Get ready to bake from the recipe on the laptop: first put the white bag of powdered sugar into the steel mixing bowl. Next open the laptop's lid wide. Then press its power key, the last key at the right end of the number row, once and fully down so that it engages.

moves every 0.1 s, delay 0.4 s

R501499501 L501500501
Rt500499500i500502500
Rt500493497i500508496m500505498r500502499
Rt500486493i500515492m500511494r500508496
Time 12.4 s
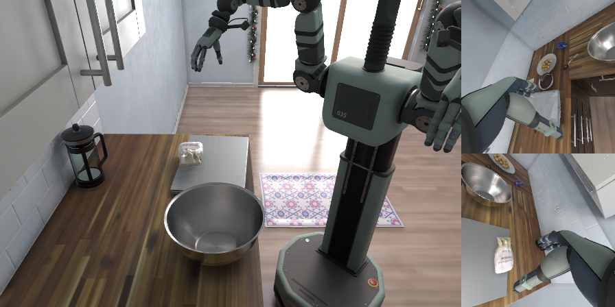C534 R485594525500600501429500429081t513490603i518589604m503590605r489590602e559542523 L592572372500600501572499570081t513510603i518411604m503411605r489410602e630544445

Rt499483489i500519487m500517488r500512493
Rt500485488i500515489m500513490r500518487
Rt499492492i500509491m500509492r500513490
Rt501496496m500506496r500509493
Rm500504497
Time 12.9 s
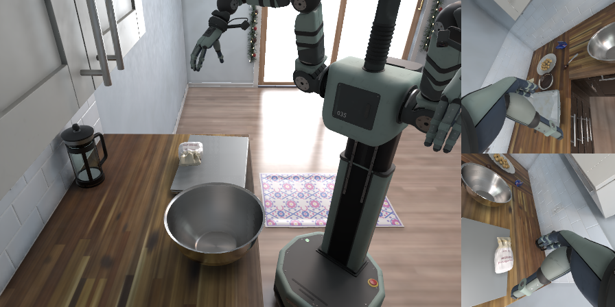C534 R485593525500600501429500429081t512477597i518601598m503600600r489597599e559542523 L591572372500600501572499570081t513510603i518411604m503411605r489410602e630544445

Rt501499499
Rt500500499 Lt506497501i500497499m500499500
Lt531478501i501492497m500492499r500497499
Lt549452489i503479488m500481496r499489496
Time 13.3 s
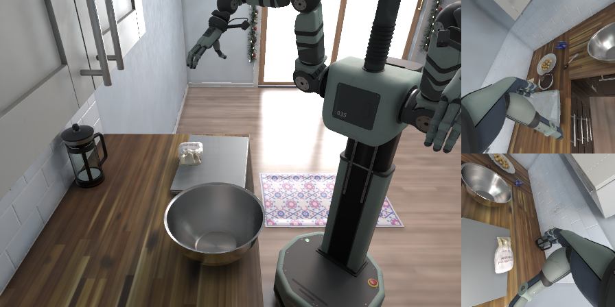C534 R485593525500600501429500429081t513469590i518610590m503610591r489611588e559542523 L591572372500600501572499570081t513510603i518411604m503411605r489410602e630544445

Lt543430472i504474481m500470487r497477487
Lt510425460i504477481m500471483r496474483
Lt488446469m500484489
Li501496496m500492493r499492493
Lt489490495i501498498m500498498r500497497
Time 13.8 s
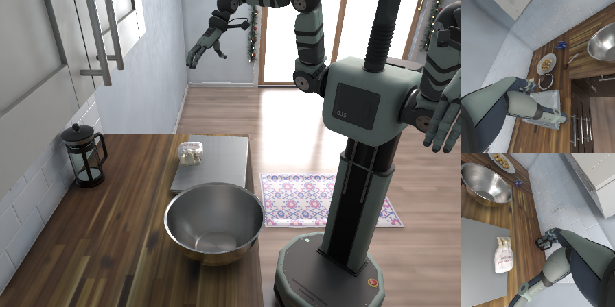C534 R485593525500600501429500429081t513469589i518610590m503611591r489611588e559542523 L591572372500600501572499570071t553481601i519398598m503397603r489403600e630544445

Lt496502505i501505505m500523514r500509508
Lt492509511i502515512m501571512r503550518
Lt486514513i501522515m501589478r505583495
Lt480515509i501518511m501565453r505574459
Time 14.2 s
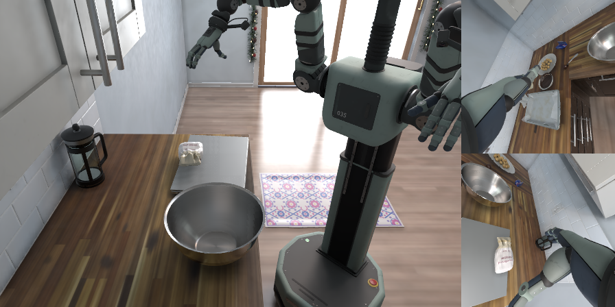C534 R485593525500600501429500429081t513469589i518610590m503611591r489611588e559542523 L591572372500600501572499570026t552416564i522383586m503374589r486381584e630544445

Lt484508503i500511505r503539448
Lt491504501i500505502
Lt498502500m500500494
Lt500503501m500499495
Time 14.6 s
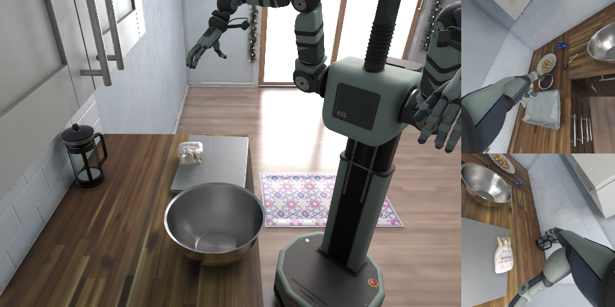C534 R485593525500600501429500429081t513469589i518610590m503611591r489611588e559542523 L591572372500600501572499570000t540426577i524400599m504457589r490448595e630544445

R498508499500503500500
R494520497500508500500e499505487
R490531494500512500500
R487538492500514500500
